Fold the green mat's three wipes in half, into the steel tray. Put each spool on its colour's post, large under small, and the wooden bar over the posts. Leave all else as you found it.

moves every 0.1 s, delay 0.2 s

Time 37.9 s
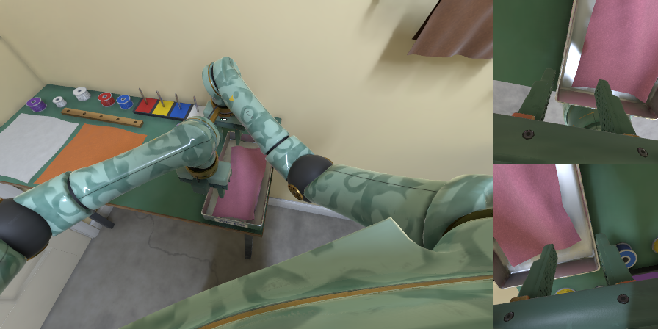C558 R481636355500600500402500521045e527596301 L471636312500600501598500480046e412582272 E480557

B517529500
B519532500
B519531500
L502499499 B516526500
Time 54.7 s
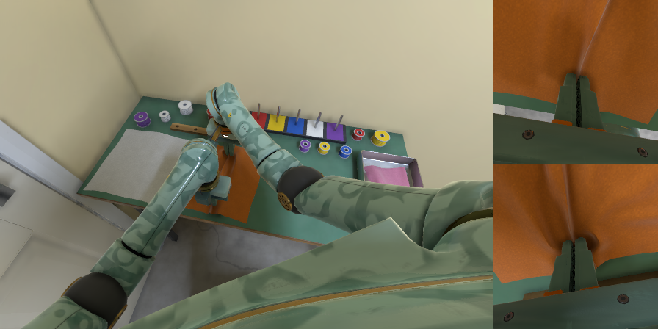C558 R481652355500600499402500521002e522598296 L470652313500600501598500479002e435608250 E480557

R500479500 L500480500
R501479501500501500500 L501480500
R500479501 L500479499499500500500e499496507
R500479500 L500479499e490493511
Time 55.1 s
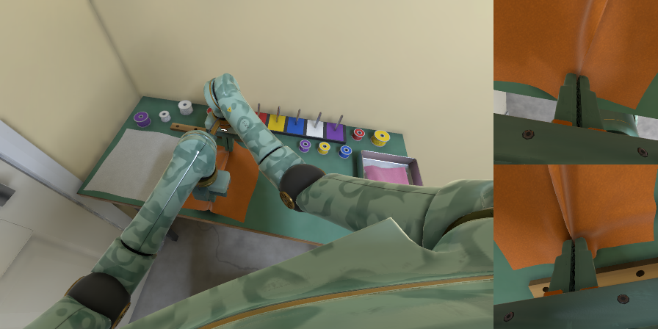C558 R480645355500600500402500521002e523598297 L470645313500600501598500479002e436607251 E480557

R500478500 L500479500e484489515
R500478501 L500479499e481486517
R500479501 L501479499e478483518
R500478501 L500480499e476480520
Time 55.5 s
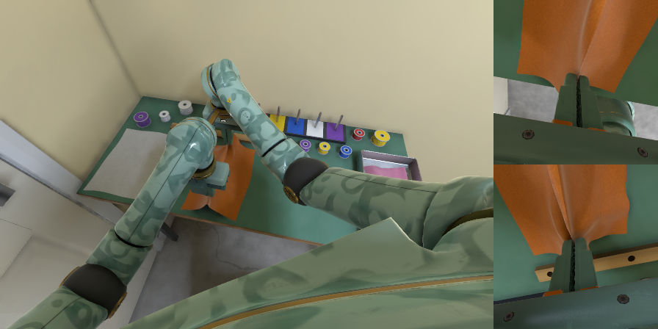C558 R480636355500600500402500521002e525596300 L470636313500600500598500479002e433605255 E480557

R501478500 L500480499e476478520
R501480500 L500481499499500499500e478477519
R501482501 L500483499e481478517
R500486501 L500486499e486482513
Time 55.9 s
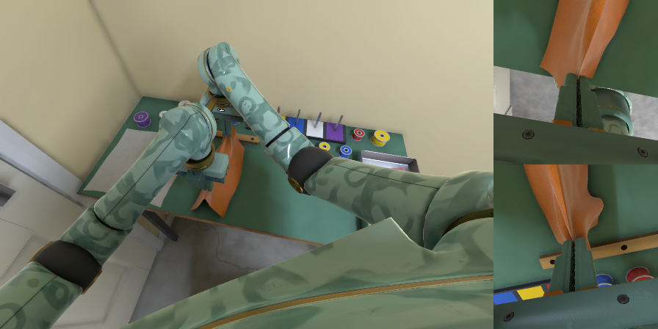C558 R480627355500600500402500521002e527594305 L471627313500600501598500479002e424597263 E480557

R500490501 L500490499e491487509
R500494500501500500500 Le495492505
hold
hold
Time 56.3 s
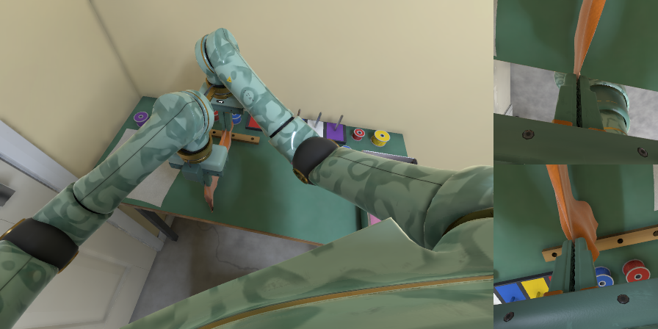C558 R480621355500600500402500521002e529591308 L471621312500600500598500479002e417589269 E480557

hold
hold
hold
hold
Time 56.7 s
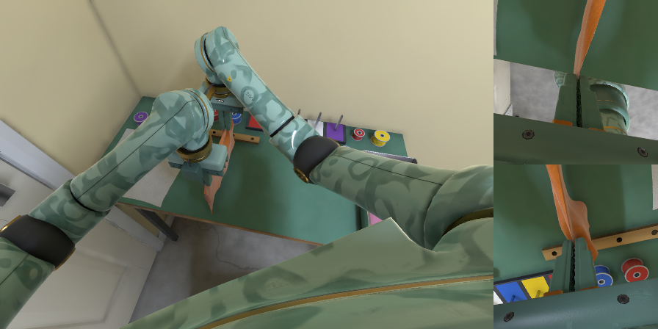C558 R480621355500600500402500521002e529591308 L471621312500600500598500479002e417588269 E480557

hold
hold
hold
hold
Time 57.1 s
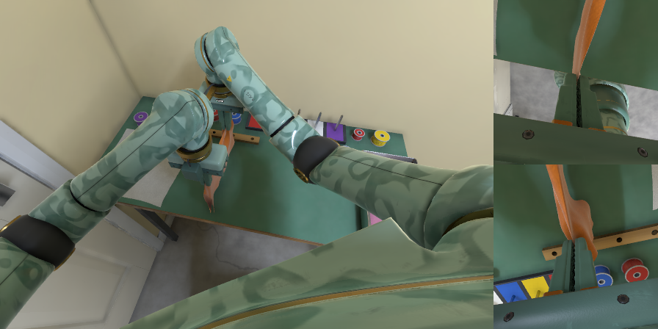C558 R480621355500600500402500521002e529591308 L471621312500600500598499479002e417589269 E480557

B498498500
B496493500
B493488500
L502499499 B490483500
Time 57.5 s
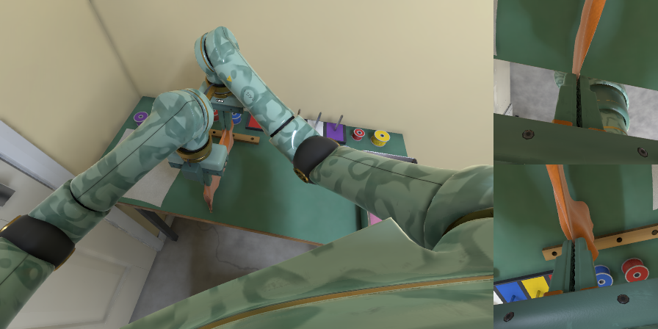C558 R480621355500600500402500521002e529591308 L471621312501600500598499479002e417588269 E480557

B487479500
B484474500
B482470500
B480467500
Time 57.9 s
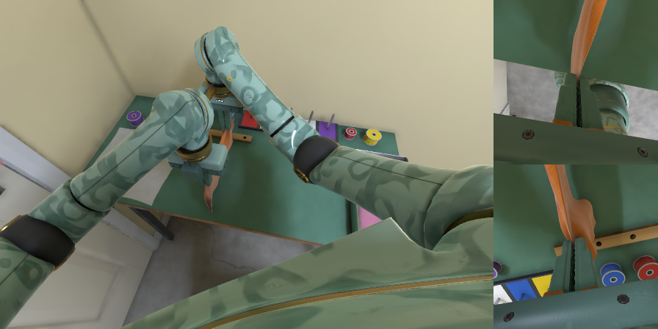C558 R480621355500600500402500521002e531591308 L471621312501600500598499479002e419588269 E480557

B478463500
B475460500
B474458500
B473456500
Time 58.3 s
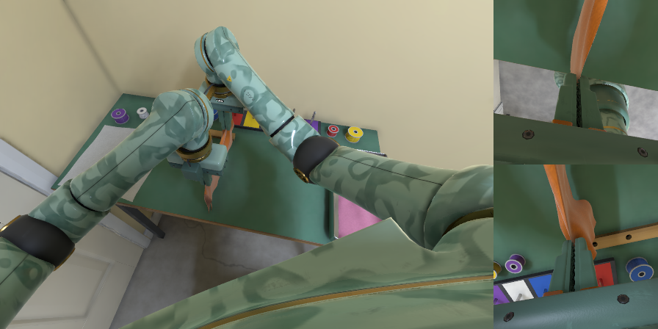C558 R480621355500600500402500521002e532591308 L471621312501600500598499479002e420588268 E480557

B472454500
B472454500
B472454500
B471454500
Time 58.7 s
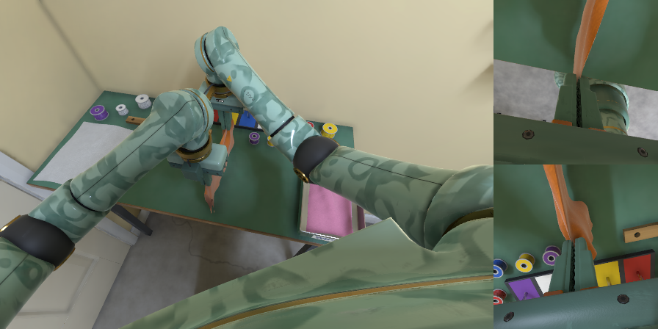C558 R480621355500600500402500521002e529591308 L471621312501600500598499479002e417588269 E480557

B472454499
B473455499
B474458500
B475459500
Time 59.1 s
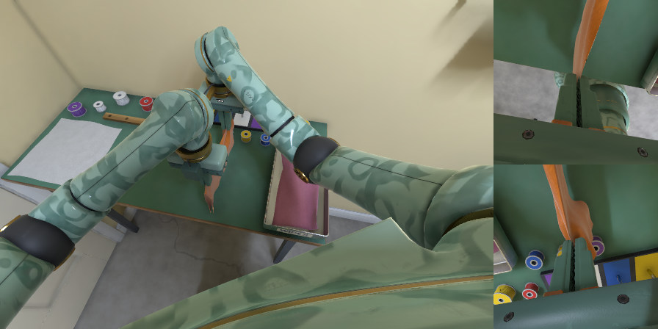C557 R480621356500600500402500521002e531591308 L470621313500600500598500479002e419588269 E480557

B477462500
B479465500
B481469500
B483473500
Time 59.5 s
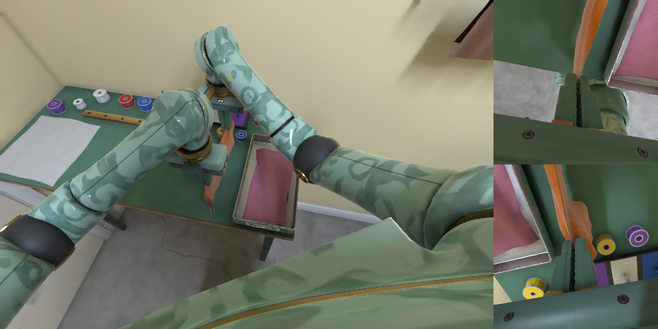C557 R480621355500600500402500521002e531591308 L470621312500600500598500479002e419588269 E480557

B486477500
B489482500
R500500501 B492486500
B495491500
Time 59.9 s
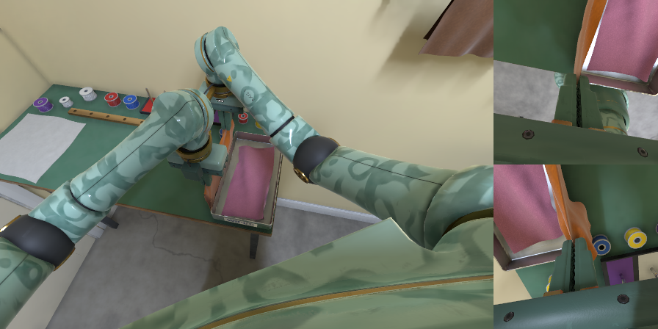C557 R480621355500600500402500521002e530591308 L471621312500600500598500479002e418588269 E480557

hold
hold
hold
R500500500500500500500
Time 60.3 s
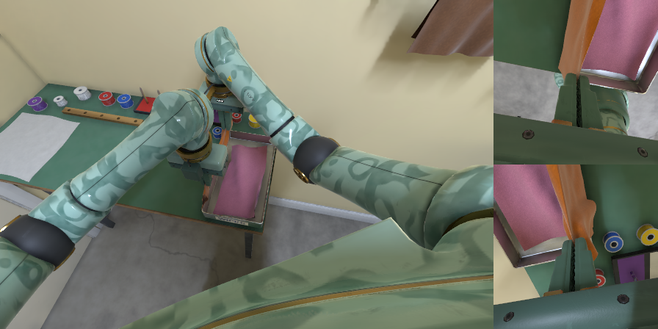C558 R480621355500600500402500521002e529591308 L470621312500600500598500479002e417588269 E480557

hold
hold
R500499500
R501500500 L501500500
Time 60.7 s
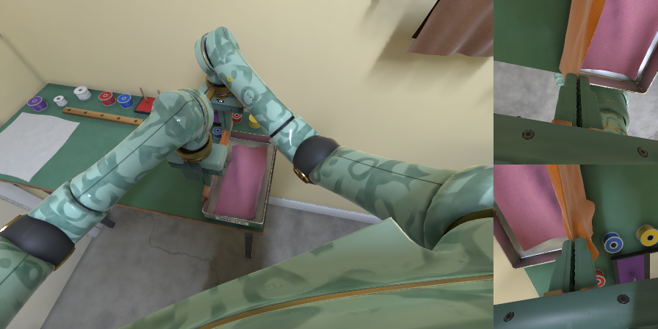C558 R480621355500600500402500521002e529591308 L470621312501600500598499479002e417588269 E480557

R502501500 L502501500e499497502
R503502500 L503502499e498496503
R504502500 L503503499e499497502
R505503500 L504504500e502499501
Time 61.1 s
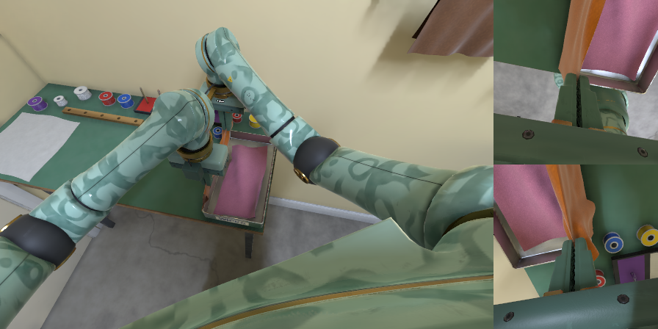C558 R480622355500600500402500521002e529591308 L471621313501600500598499479002e417588269 E480557

R506504500 L506504500
R507505500 L507505499
R507506500 L507505499
R508507500 L508506500
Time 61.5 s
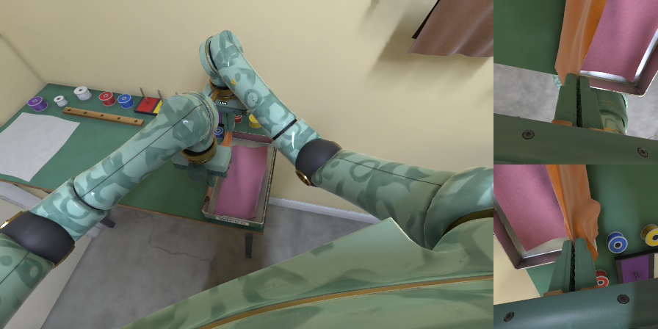C558 R482623355500600500402500521002e530593307 L473623313500600500598499479002e418588270 E480557

R508507500 L509507500
R508507500 L509507499
R508507500 L508507499
R508508499 L508507498
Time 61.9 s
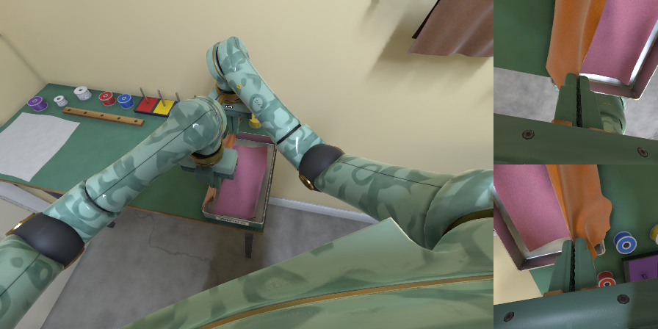C558 R485626356500600500402500521002e532595306 L476626313501600500598499479002e421589270 E480557

R508508498 L508508498
R508507498 L508508498
R508507498 L508508498
R508508499 L508508498e509507496
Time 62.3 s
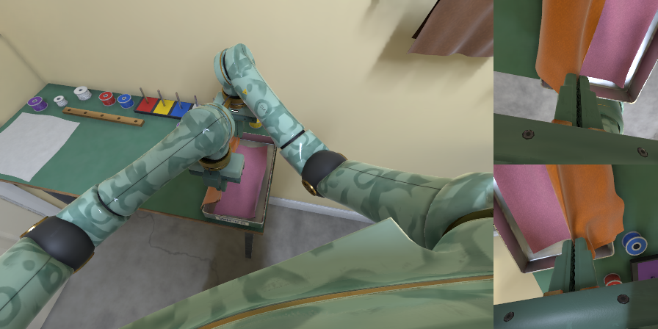C558 R489629355500600500402500521002e534597304 L479629312500600500598499479002e424591269 E480557

R508508498 L507508497e509508495
R508508498 L507508498
R507507498 L508507498
R507508498 L508508497
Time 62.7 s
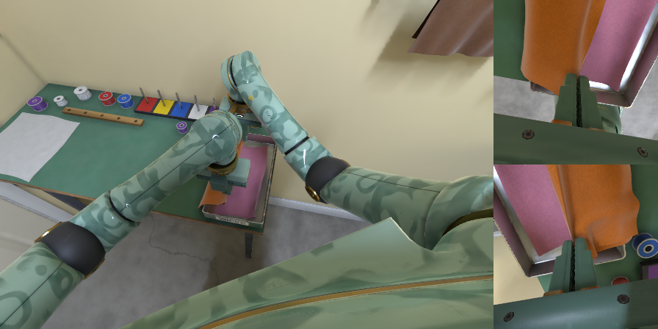C558 R492633354500600500402500521002e537600301 L483633312500600500598500479002e429594267 E480557

R507508498 L507508497
R508508498 L508508498
R508508498 L508508498
R508508499 L508508498
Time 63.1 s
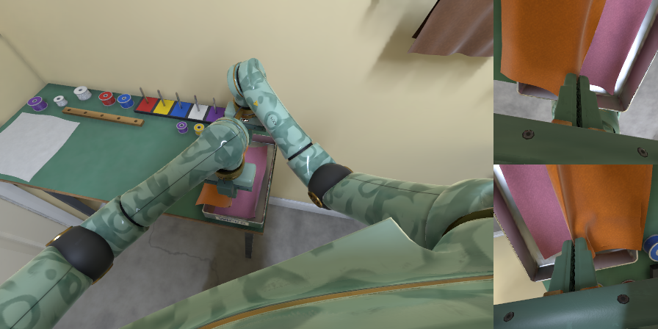C558 R495637354500600500402500521002e538602299 L486637311500600500598500479002e432596266 E480557

R507508498 L507508498
R507507498 L507507498
R508507498 L508507497
R508508498 L508508497
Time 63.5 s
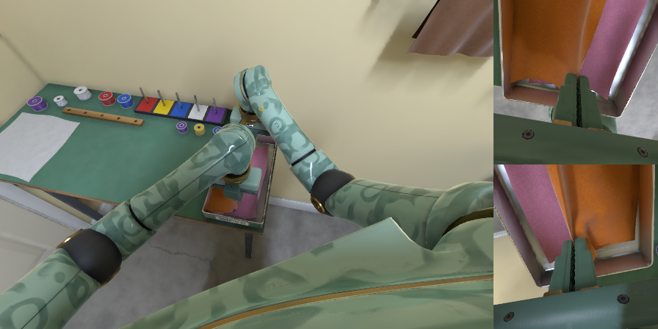C558 R498640353500600500402500521002e539604297 L489640310500600500598500479002e434597265 E480557

R508508498500500499500 L508508498
R507507499 L507507498
R508508498 L508507498
R508507498 L508507498
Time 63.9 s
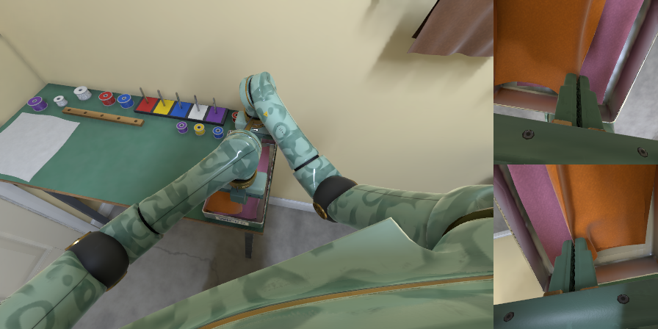C557 R502643353500600500402500521002e541606294 L492644310500600500598500479002e437598264 E480557

R508506498 L507506497
R506505499 L506505498
R505504499 L506505498
R504503499 L505504498
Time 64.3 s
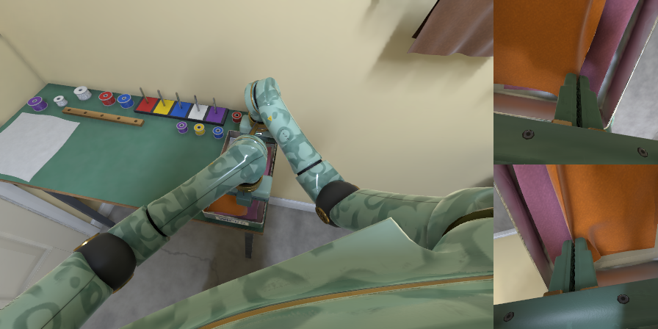C558 R505647352500600500402500521002e542607292 L495646309500600500598500479002e440598264 E480557

R505503499 L504503498
R504503499 L503502499
L502501499
L501501499
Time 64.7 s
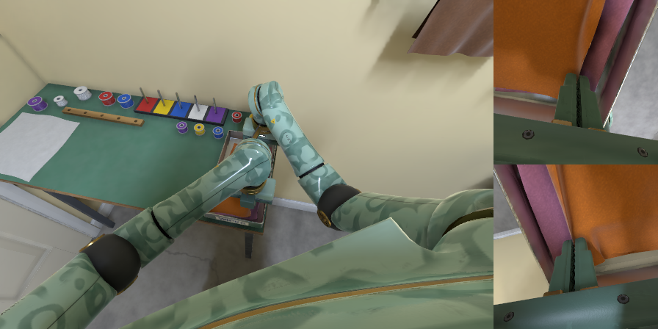C557 R507648351500600500402500521002e543608291 L498648308500600500598500479002e441598264 E480557

R501500500
hold
hold
R500499500500500500512 L500499500500500500512
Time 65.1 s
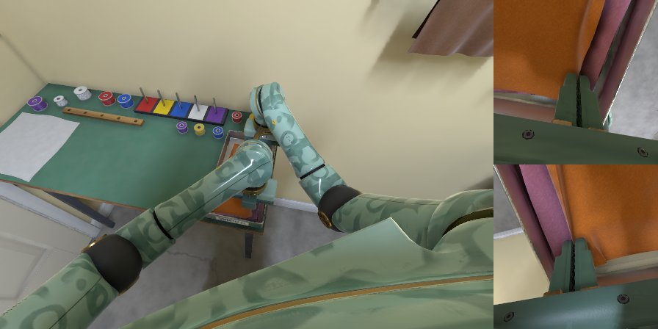C557 R507649351500600500402500521002e543608291 L498649308500600500598500479002e441598264 E480557

hold
hold
hold
hold
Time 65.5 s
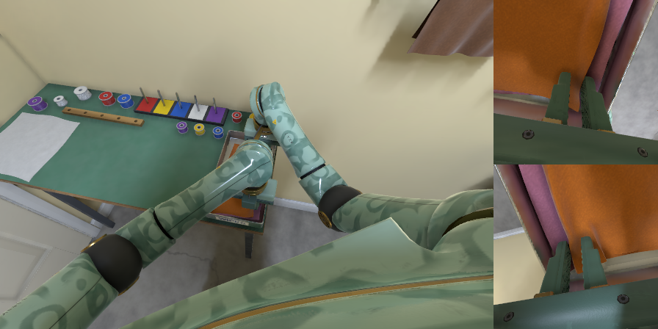C558 R507648351500600500402500521014e543608291 L498649308500600500598500479014e441598264 E480557

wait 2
R501499499 L501498499
R502496499 L502496499
R503492499e509499503 L504493499501500501500
R503489500501500500503e511498505 L504489499501500501503
R502487500 L503486499
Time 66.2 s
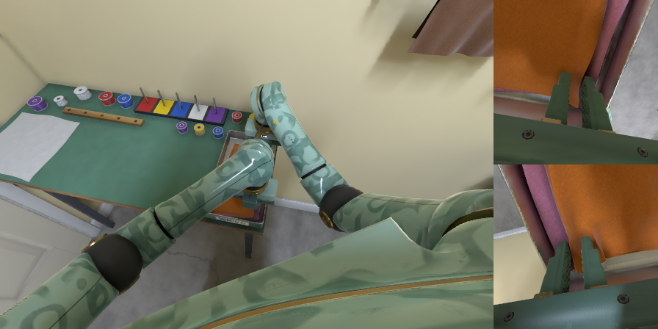C558 R508647351500600500402500521014e545608291 L499647308500600500598500479014e442598264 E480557

R499484500500500500510 L500484500500500500511
R493485501 L494485501
R488487503500500500507 L487487502500500500507
R484490503 L483490503
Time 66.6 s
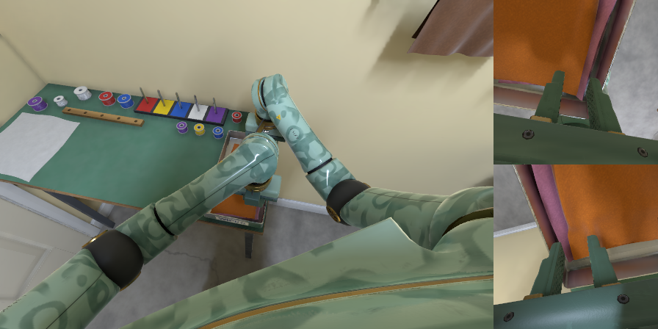C557 R507641352500600501402500521027e547606295 L498641308500600501598500479027e441597265 E480557

R482492503 L482493503499500500503
R482495503 L482496504
R481498504500500501505 L481499504
R480500504 L481500504
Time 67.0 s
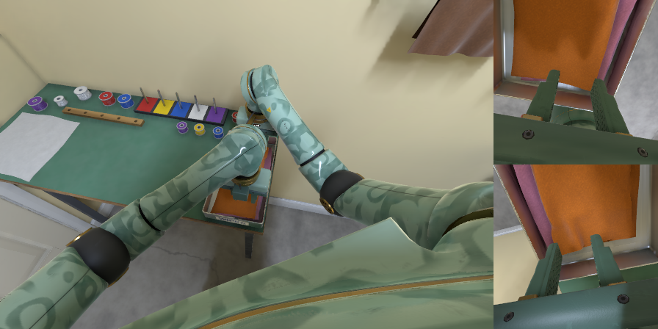C558 R501638353501600500402500521034e544604297 L492638310500600500598500479037e437596266 E480557

R480501503 L480501504500500500505e488503496
R481501503 L481501504
R481500504500500500504 L481501504
R480500504 L481501504
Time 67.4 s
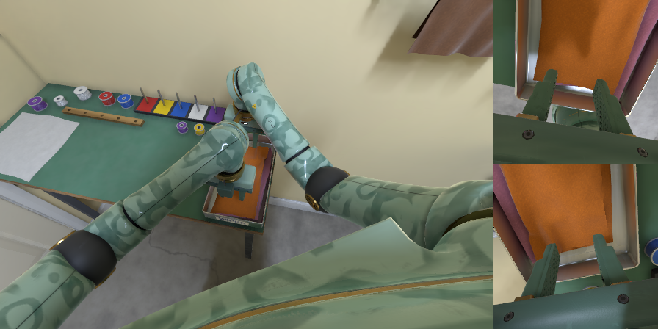C557 R492638355500600500402500521039e534602298 L483638312500600500598500479042e430597265 E480557

R480500504 L480501504500500500504
R483501503 L482501503
R485500503501500500503 L485500503
R488500502 L488500502
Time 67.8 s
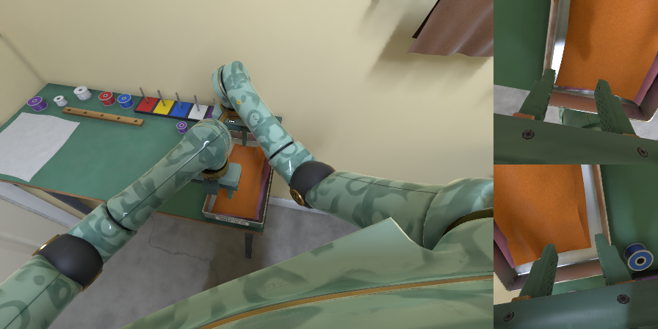C558 R485639356500600500402500521043e528599299 L476639313500600500598500479046e426597264 E480557

R491500502 L491500502
R495500501 L495500501
L498500500
hold
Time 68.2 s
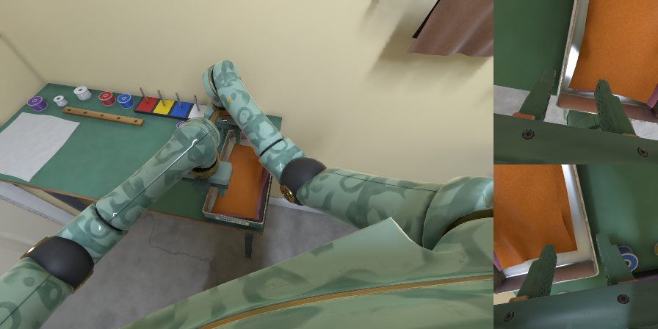C558 R481639357500600500402500521046e523596300 L471639314500600500598500479046e422597263 E480557

hold
L499500500
R496500499 L495500499
R490501498500499500500 L489501498
R485502497 L484502497
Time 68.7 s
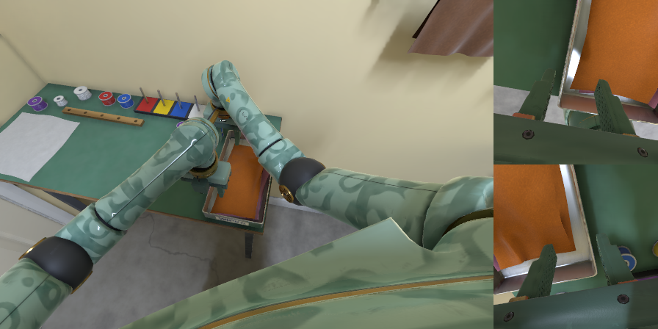C558 R480639357500600500402500521046e522596299 L471639314500600500598500479046e422597263 E480557

R483503496 L481503497
R483503496 L481503497
R483503497 L481503496500500501500
R485502497 L483503497
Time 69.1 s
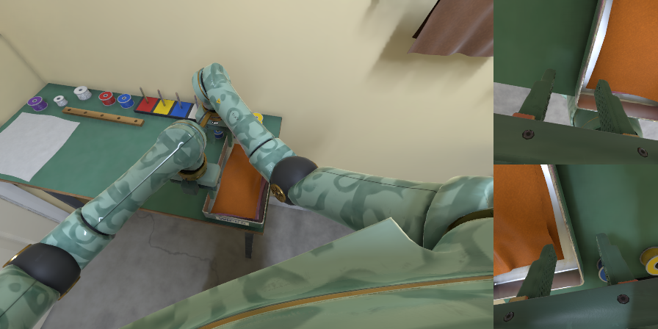C558 R473640356500600500402500520046e517593299 L463640313500600500598500479046e416597260 E480557

R487501497 L486502498e493503492
R493500498 L492501498
L498500499
hold
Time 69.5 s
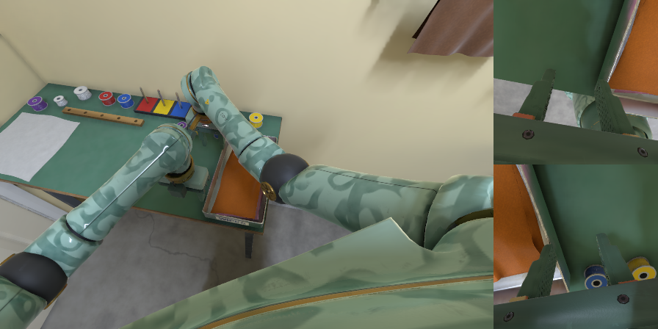C558 R468641355500600500402500520046e513591298 L457641312499600500598501479046e413598257 E480557

hold
hold
hold
Le506506496
Le518515489
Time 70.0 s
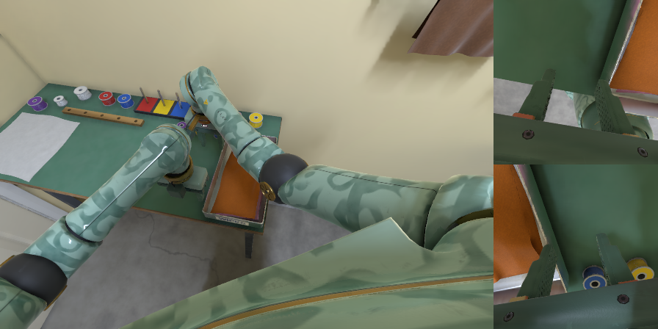C557 R468641355500600500402500520046e513591298 L457641312499600500598501479046e413598257 E480557

Le529521484
Le535521483
Le539519483
R500500500 L500500500e541515485
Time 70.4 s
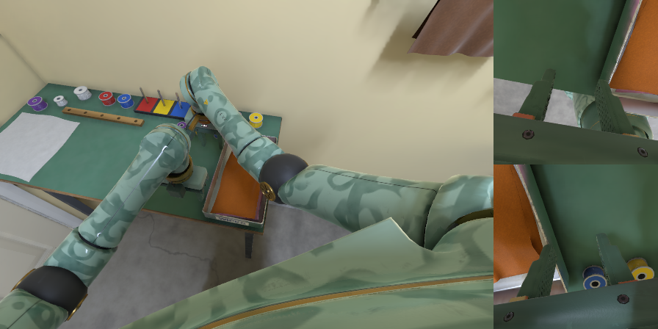C557 R468641355500600500402500520046e513591298 L457641312500600500598500479046e423605252 E480557

Le540510487
L500500499e527506491
Le511502496
hold
